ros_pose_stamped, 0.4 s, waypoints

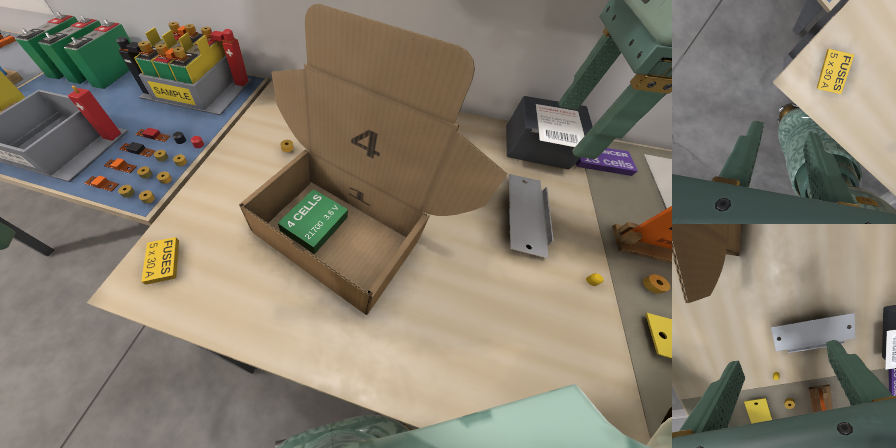R 406 -332 220, 0 0 -100, 88 -47 -1, 78. L 414 286 185, 0 0 -100, -1 -100 0, 39. Base. Camera 207 -16 408, 55 -12 -82, -22 -98 0
right_pose: {position: {x: 0.4065, y: -0.3322, z: 0.2196}, orientation: {x: -0.858, y: -0.514, z: 0.001, w: 0.003}}
right_gripper: {position: 0.0777}
left_pose: {position: {x: 0.4143, y: 0.2857, z: 0.1849}, orientation: {x: -1.000, y: 0.003, z: 0.000, w: 0.000}}
left_gripper: {position: 0.0392}
base: {forward: 0.0000, left: 0.0000, turn_left: 0.000}

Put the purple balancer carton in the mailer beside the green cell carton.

right_pose: {position: {x: 0.3939, y: -0.4711, z: 0.1427}, orientation: {x: -0.858, y: -0.514, z: 0.003, w: 0.001}}
left_pose: {position: {x: 0.4141, y: 0.2860, z: 0.1849}, orientation: {x: -1.000, y: 0.003, z: 0.000, w: 0.001}}
left_gripper: {position: 0.0400}
